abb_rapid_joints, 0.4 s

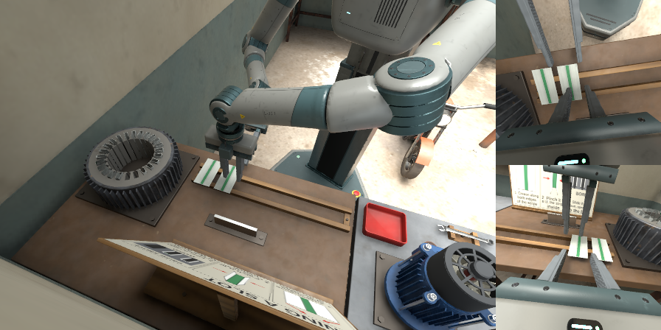R joints -3 34 -39 119 -15 -37 -137, 536 -132 35, 83 35 -42, 39 -92 0, 60. L joints 80 1 -108 75 85 -70 98, 603 -80 59, -1 0 -100, -39 92 0, 32. Torso joints 785. Base. Camera 919 258 670, -48 -42 -77, -68 73 2
T_ROB_R: MoveAbsJ [-2.6,33.9,-39.5,119.4,-14.6,-37.2,-137.3], vmax, fine, tool0;
T_ROB_R: g_MoveTo 59.9;
T_ROB_L: MoveAbsJ [80.2,1.4,-107.9,74.5,85.2,-70.0,98.5], vmax, fine, tool0;
T_ROB_L: g_MoveTo 32.3;
Set_torso [785.4];
Set_base [0.0,0.0,0.0];

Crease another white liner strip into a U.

T_ROB_R: MoveAbsJ [-2.2,33.8,-39.6,118.9,-14.4,-37.1,-137.2], vmax, fine, tool0;
T_ROB_L: MoveAbsJ [80.1,1.5,-108.0,74.6,85.1,-70.0,98.5], vmax, fine, tool0;
